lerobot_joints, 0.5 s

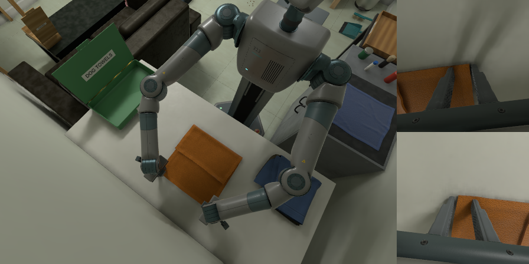R joints 74 18 -95 56 -95 75 -51, 729 -164 15, -6 0 -100, -100 1 6, 35. L joints 77 17 -102 55 -90 72 -52, 730 160 14, -6 0 -100, 100 -1 -6, 35. Torso joints 779. Base. Camera 754 69 1112, -29 -17 -94, -58 81 3
{"right_j1.pos": 74.1, "right_j2.pos": 18.3, "right_j3.pos": -95.3, "right_j4.pos": 56.0, "right_j5.pos": -95.2, "right_j6.pos": 75.5, "right_j7.pos": -50.5, "right_grip.pos": 27, "left_j1.pos": 76.6, "left_j2.pos": 17.3, "left_j3.pos": -101.5, "left_j4.pos": 55.2, "left_j5.pos": -89.9, "left_j6.pos": 72.3, "left_j7.pos": -51.5, "left_grip.pos": 28, "t1.pos": 779.3, "forward.pos": 0.0, "left.pos": 0.0, "turn_left.pos": 0.0}

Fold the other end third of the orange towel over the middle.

{"right_j1.pos": 74.0, "right_j2.pos": 19.4, "right_j3.pos": -95.7, "right_j4.pos": 59.2, "right_j5.pos": -96.0, "right_j6.pos": 75.0, "right_j7.pos": -48.4, "right_grip.pos": 21, "left_j1.pos": 76.7, "left_j2.pos": 18.3, "left_j3.pos": -101.8, "left_j4.pos": 57.7, "left_j5.pos": -90.3, "left_j6.pos": 72.0, "left_j7.pos": -50.0, "left_grip.pos": 21, "t1.pos": 778.9, "forward.pos": 0.0, "left.pos": 0.0, "turn_left.pos": 0.0}
